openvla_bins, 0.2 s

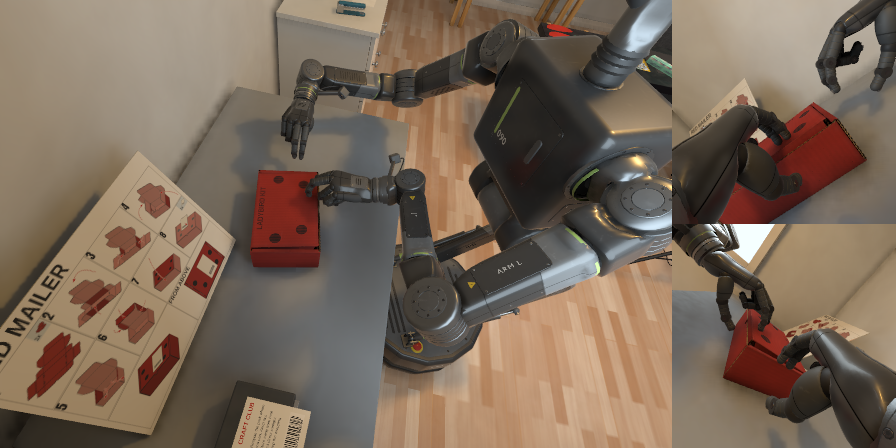R -98 -196 911, -17 92 35, -6 35 -94, 46, tips 15 16 125, 24 77 125, 6 78 125, -10 40 66, -21 39 60. L -38 -69 842, -69 36 63, 72 44 54, 47, tips 15 -16 124, 24 -78 126, 6 -78 126, -10 -40 66, -21 -39 59. Base. Camera 1503, 10 -55 -83

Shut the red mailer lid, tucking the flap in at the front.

128 128 128 128 128 128 122 128 128 128 128 128 128 128 128 128 128 128 128 128 128 128 127 132 134 128 128 128 125 128 128 128 128 128 128 128 128 128 128 128 128 128 128 128 128 128 128
